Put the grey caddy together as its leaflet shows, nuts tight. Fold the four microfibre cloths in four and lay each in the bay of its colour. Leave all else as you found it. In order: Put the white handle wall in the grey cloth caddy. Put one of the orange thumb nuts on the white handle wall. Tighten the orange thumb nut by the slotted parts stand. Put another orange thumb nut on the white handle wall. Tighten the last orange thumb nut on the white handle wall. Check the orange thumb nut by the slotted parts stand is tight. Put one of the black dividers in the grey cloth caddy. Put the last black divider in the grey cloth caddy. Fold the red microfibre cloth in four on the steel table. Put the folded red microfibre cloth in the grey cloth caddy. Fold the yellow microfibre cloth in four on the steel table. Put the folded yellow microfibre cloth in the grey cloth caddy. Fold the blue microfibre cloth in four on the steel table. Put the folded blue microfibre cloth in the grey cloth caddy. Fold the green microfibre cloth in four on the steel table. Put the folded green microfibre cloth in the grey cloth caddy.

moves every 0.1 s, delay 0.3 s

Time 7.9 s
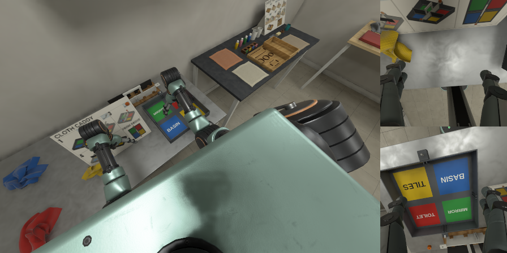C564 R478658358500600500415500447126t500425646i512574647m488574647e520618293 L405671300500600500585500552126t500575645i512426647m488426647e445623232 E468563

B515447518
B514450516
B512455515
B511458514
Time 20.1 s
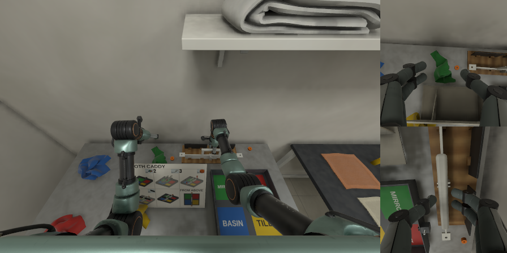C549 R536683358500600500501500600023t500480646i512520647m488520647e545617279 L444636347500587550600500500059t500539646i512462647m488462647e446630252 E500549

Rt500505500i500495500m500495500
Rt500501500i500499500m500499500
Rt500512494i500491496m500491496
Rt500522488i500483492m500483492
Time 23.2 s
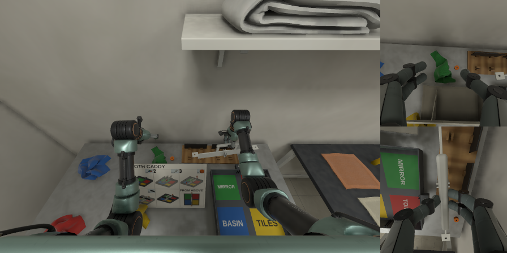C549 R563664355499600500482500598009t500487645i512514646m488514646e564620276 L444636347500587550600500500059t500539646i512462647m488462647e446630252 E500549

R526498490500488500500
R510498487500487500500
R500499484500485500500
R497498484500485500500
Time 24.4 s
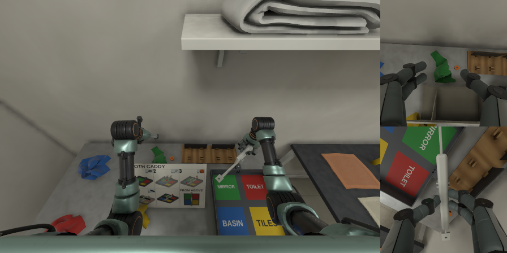C549 R580664342499600500432500573009t500487645i512514646m488514646e579624263 L444636347500587550600500500059t500539646i512462647m488462647e446630253 E500549

R492498487500485500500
R488498490500485500500
R485499491500484500500
R484498491500484500500
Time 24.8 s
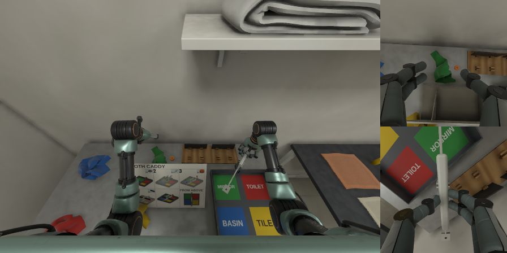C549 R579664336499600500418499557009t500487645i512514646m488514646e579626258 L444636348500587550600500500059t500539646i512462647m488462647e446630253 E500549

R484499491500485500500
R484498491500485500500
R484498491500484500500
R484498491500484500500
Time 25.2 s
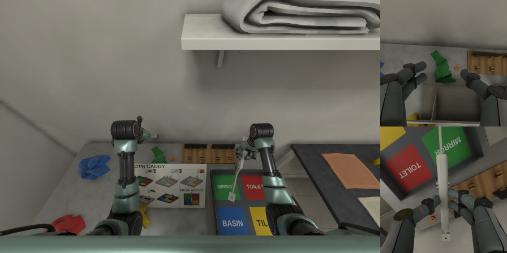C549 R573664333499600500407499538009t500487645i512514646m488514646e575628256 L444636348500587550600500500059t500539646i512462647m488462647e446630253 E500549

R484499491500485500500
R485499492500486500500
R487499492500488500500
R490498494500490500500
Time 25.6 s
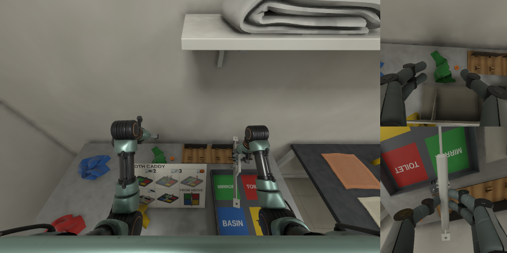C549 R568664330499600500402499519009t500487645i512514646m488514646e570629254 L444636348500587550600500500059t500539646i512462647m488462647e446630253 E500549

R495498496t500527485
hold
hold
hold
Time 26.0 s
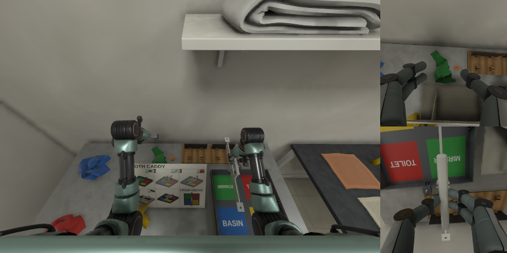C549 R562664327499600500400499500009t500487645i512514646m488514646e564631252 L444636348500587550600500500059t500539646i512462647m488462647e446630253 E500549

hold
hold
R499499499
hold
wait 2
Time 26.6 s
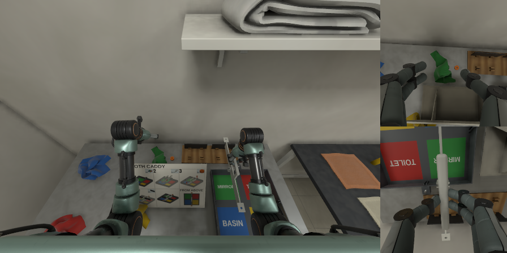C549 R562664327499600500400499500009t500487645i512514646m488514646e564631252 L444636348500587550600500500059t500539646i512462647m488462647e446630253 E500549

B497498500
B487494500
B474487500
B461481500
B451476500
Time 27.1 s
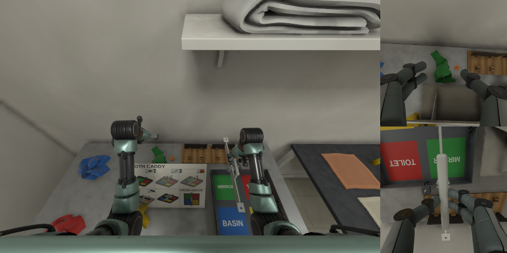C549 R562664327499600500400499500009t500487645i512514646m488514646e564631251 L444636347500587550600500500059t500539646i512462647m488462647e446630252 E500549

B444474500
B444474500
B448475500
R498500504 B457479500
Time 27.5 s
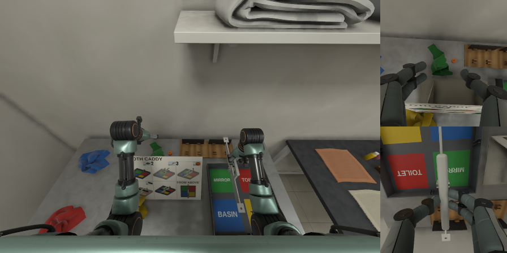C549 R562664326499600500400499500009t500487645i512514646m488514646e566631246 L444636346500587550600500500059t500539646i512462647m488462647e448630248 E500549

B468484500
B482492500
hold
hold
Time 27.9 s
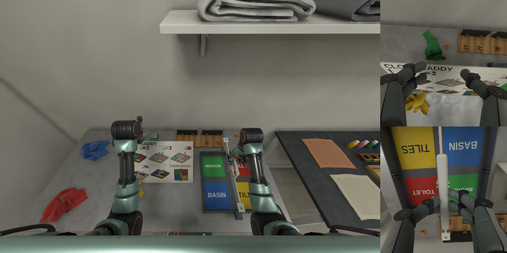C549 R562664328499600500400499500009t500487645i512514646m488514646e563631254 L443636349500586550600500500059t500539646i512462647m488462647e445630255 E500549

hold
hold
hold
hold
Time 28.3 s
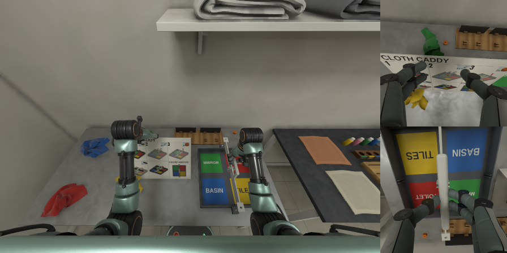C549 R562664328499600500400499500009t500487645i512514646m488514646e563631252 L443636348500587550600500500059t500539646i512462647m488462647e446630253 E500549

hold
hold
hold
R498504500 L499500500
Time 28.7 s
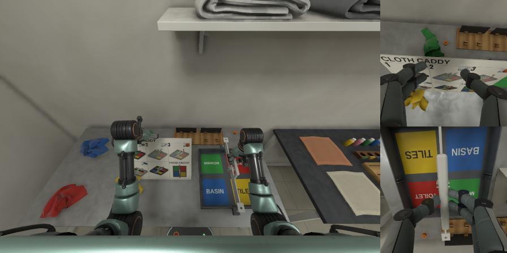C549 R562664327499600500400499500009t500487645i512514646m488514646e563631252 L444636347500587550600500500059t500539646i512462647m488462647e446630253 E500549

R498509499
R498511497
R499511497500499499500
R498511498
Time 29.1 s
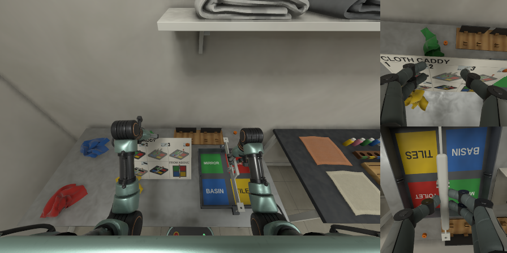C549 R562665327499600500400499500009t500487645i512514646m488514646e563631251 L444636347500587550600500500059t500539646i512462647m488462647e446630252 E500549

R498511499
R498506500
hold
hold
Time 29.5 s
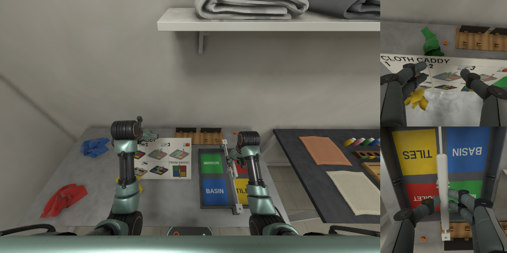C549 R561671327500600499400500499009t500487645i512514646m488514646e561631250 L444636348500587550600500500059t500539646i512462647m488462647e446630253 E500549

hold
R501501498501500500500
R501505497
R501507498
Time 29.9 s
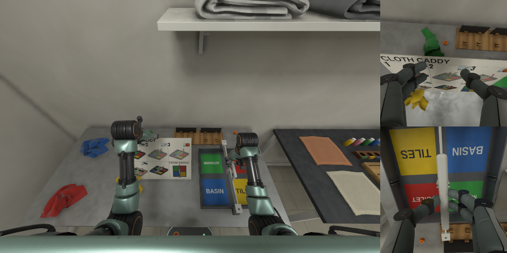C549 R561672327500600500400500499009t500487645i512514646m488514646e561631249 L444636347500587550600500500059t500539646i512462647m488462647e446630253 E500549

R500507498
R500507499
R500507499
R500507499
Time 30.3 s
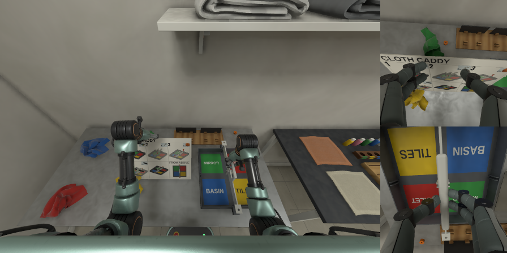C549 R561675327500600500400500499009t500487645i512514646m488514646e562632248 L444636348500587550600500500059t500539646i512462647m488462647e446630253 E500549

R500506498
R500503499
hold
hold
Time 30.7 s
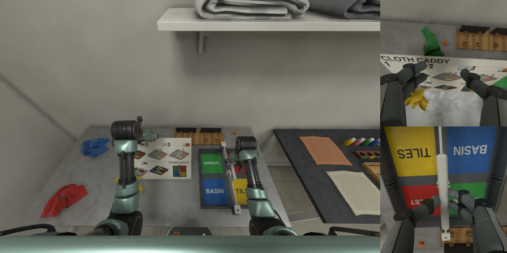C549 R561678327500600500400500499009t500487645i512514646m488514646e562632248 L444636347500587550600500500059t500539646i512462647m488462647e446630253 E500549

hold
R500501498
R500503498
R500504498t500526486i500476488m500476488
R500504499
